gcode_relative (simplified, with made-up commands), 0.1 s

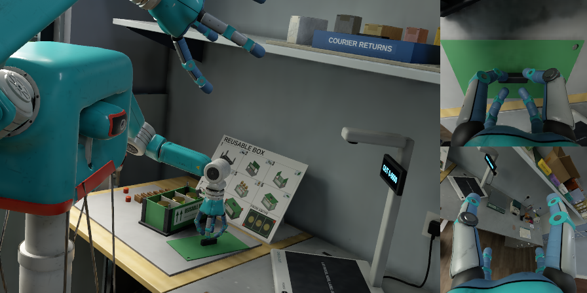R 409 -304 695, 75 51 -43, 54 -84 -4, 126, tips 0 -73 123, 72 0 123, 0 72 123, -72 0 123. L 334 447 49, 0 1 -100, 5 100 1, 36, tips 0 29 122, 21 0 121, 0 -21 121, -21 0 121. Base. Camera 486 -1010 730, -10 96 -26, 98 14 12

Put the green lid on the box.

T2 G91 G1 X0.0 Y0.0 Z0.0 A0.0 B0.0 C0.0 S38.6
T2 M100 (thumb) 0.0 4.2 1.0
T2 M100 (index) 6.2 0.0 2.3
T2 M100 (middle) 0.0 -6.5 2.3
T2 M100 (ring) -6.4 0.0 2.3
